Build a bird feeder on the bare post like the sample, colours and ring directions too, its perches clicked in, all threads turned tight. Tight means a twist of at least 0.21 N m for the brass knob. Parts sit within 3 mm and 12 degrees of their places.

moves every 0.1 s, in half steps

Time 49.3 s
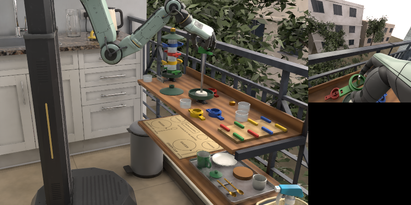C521 R559577628516589543594500465032t519522649i520591650m508554576r487551568e452579618

R498572500
R498572500
R500570500
R500570500
R500570502
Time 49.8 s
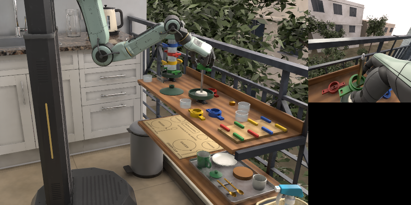C521 R559597628516589543594501465032t519522649i520591650m508554576r487551568e442581619

R500570500
R498570500
R498570500t503519497
R500566500
R500558500
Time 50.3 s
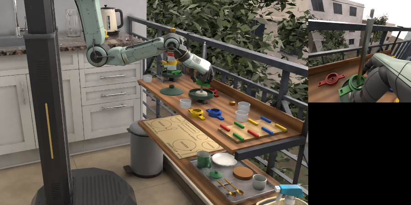C521 R559616628516589543594500465032t520522649i520591650m508554576r487551568e436582619

R500544500
R498532500
R498524502
R500518502
R500510500
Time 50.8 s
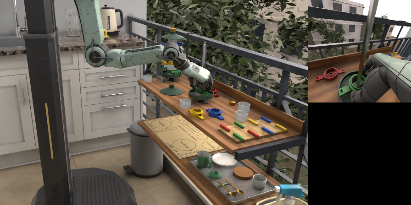C521 R559625628516589543594500465031t520522649i520591650m508554576r487551568e435582619

R500504500
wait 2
Rt500509499i501490499
Rt500499500i500499500
Ri500501500
hold
Rt501500500i500501500
Rt500499500
Rt500495500i500504500m500500501r500500501
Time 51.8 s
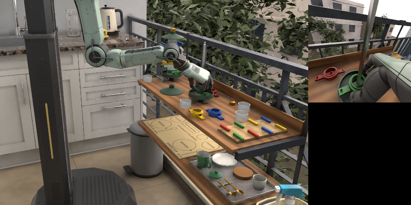C521 R559626628516589542594500465035t520519649i520594650m508554576r487551568e435582619

Rt499494500i500506500m500499506r500498506
Rt499496500i500504500m500500507r500499506
Ri500501500m500500507r500499506
Ri500499500m500500507r500499506
Rm500499506r500499505
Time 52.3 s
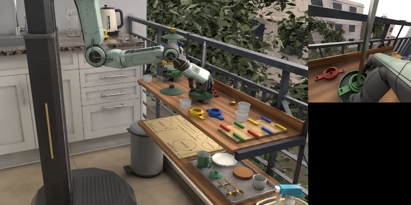C521 R559626628516589542594500465042t519514649i520598650m508553586r487549577e435582619

Rr500499504
Rm500500502
hold
R497494493
R493484484498502500500
R492478472496506501500
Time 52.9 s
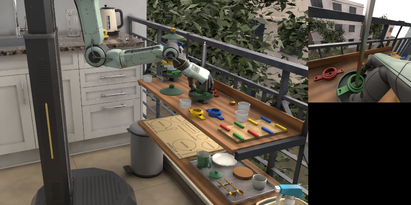C521 R559624626516589542593500464042t519514649i520598650m508553589r487548579e434582619

R493474458493508503500
R497478446493508505500
R507490438493510505500
R515504432491512504500
R522514425491512504500
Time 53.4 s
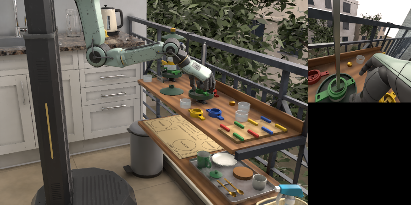C521 R559621611517592534590500456042t519514649i520598650m508553589r487548579e437582618

R524518427491512504500
R520516437491512504500
R514514452493510505500
R511508466493506503500
R506506481496504501500
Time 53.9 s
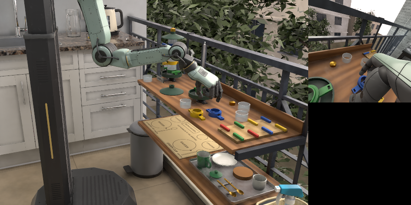C521 R564625595516595527585500448042t519514649i520598650m508553589r487548580e445581615

hold
R500500498
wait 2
R500498500
Re500510500
Re502520500
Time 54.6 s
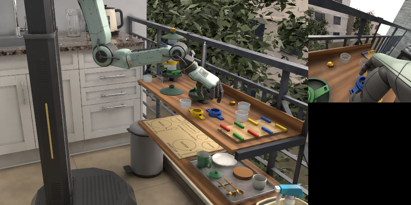C521 R565625594516595526585500447042t519514649i520598650m508553589r487548580e445581615

Re504528499
Re504530499
Re506532499
Re507530497
R500500502e506526499
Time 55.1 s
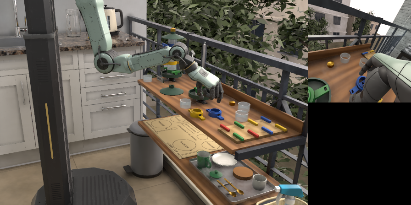C521 R565625594516595526585500447042t519514649i520598650m508553589r487548580e446590614

Re504518499
R500502500
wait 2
R500500500
hold
Rt500499500i500501500
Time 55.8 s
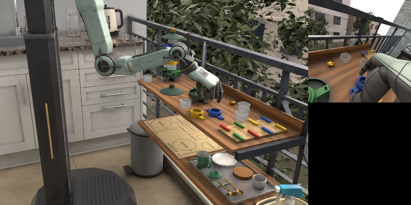C521 R565625594516595526585500447042t519514649i520598650m508553589r487548580e447592614

R506500489498504502500
R516498475493510505500
R525498460488516508500t500499500i500501500
R534498448485520511500
R542496439485526513500
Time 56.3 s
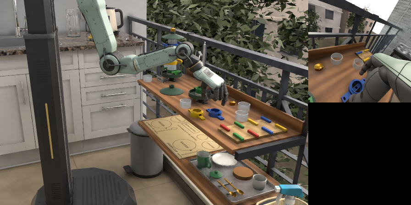C521 R570625585513598517578500438043t519513649i520599650m508553589r487548580e455590612

R545494432482528517500
R546496428482530519500
R547496426482530519500
R543496432484526517500
R540496439486524515500
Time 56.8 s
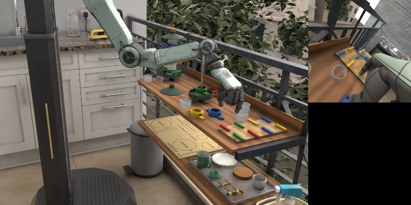C521 R582624565499600500559501419044t519513649i520599650m508553589r487548580e478579607

R537496444489524514500
R533496450489520514500
R528498455491516512500
R522500466494514509500
R516498475494510507500
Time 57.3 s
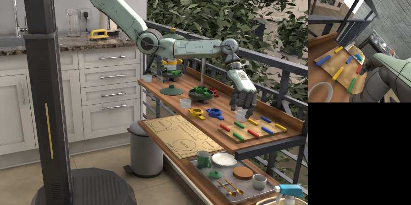C521 R589624552486599494543501410044t519513649i520599650m508553589r487548580e497562602

R509498488
R503498497
R500500500500500500500
hold
R500500500
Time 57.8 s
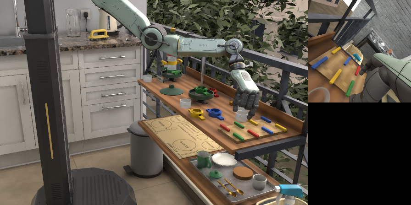C521 R591623550484598493541500409044t519513649i520599650m508553589r487548580e500559601

R498502500
R494516499
R493530496
R491540496
R493540496
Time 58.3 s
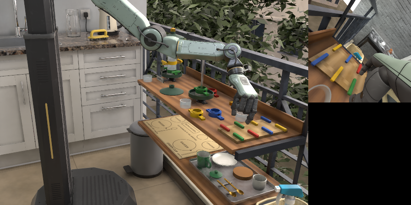C521 R589629549484598493541500409044t519513649i520599650m508553589r487548580e499559601

R494534499
R498522502
R500510502
hold
R500500500
hold
Rt500502500i500498500
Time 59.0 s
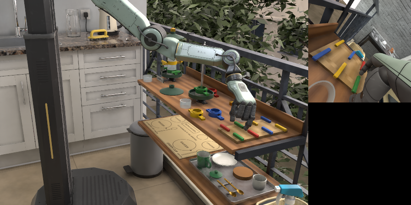C521 R588635549484598493541500409043t519513649i520599650m508553589r487548580e500559601

R500500500t500505500i500495500
hold
Rt500505500i500495500
Rt500504500i500495500
Rt500504500i500495500
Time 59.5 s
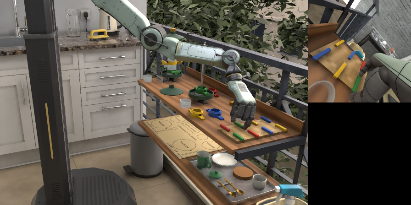C521 R588635549484598493541500409034t519519649i520592650m508553589r487548580e500559601

Rt500499500i500499500
Rt501506499i501493499m500500499r500500499
Rt501514498i501486498m500500496r500500496
Rt501520497i502482497
Rm500500496r500500496
Rt501521496i502481496m500500496r500500497
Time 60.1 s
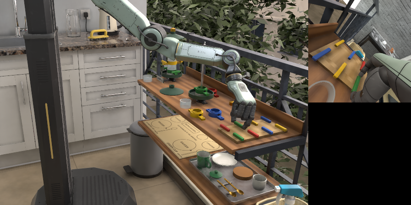C521 R588635549484598493541500409032t519521649i520590650m508553585r487548575e500559601

Rm500500496r500500497
Rm500500496r500501497
hold
R500498500t501519497i503480497m500500496r500501497
R500488500
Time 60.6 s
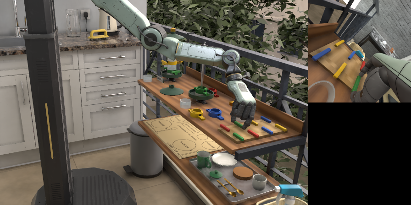C521 R588634549484598493541500409031t520521649i519590650m508553579r487550571e500559601

R500478502m500501497r500501497
R497470503500498500500
R492468509500494500500
R482472519500488500500i503480496m500501499r500501499
R473476529500482500500
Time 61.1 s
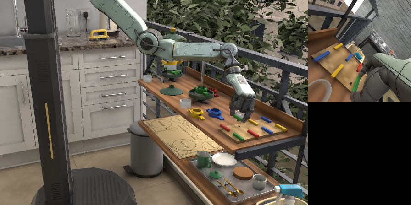C521 R587627551485599492546500411032t519521649i519590650m508554576r487551568e494565603

R464480541500478500500
R459484548500476500500
R453488555500474500500
R447490564500472502500
R441492573502470502500
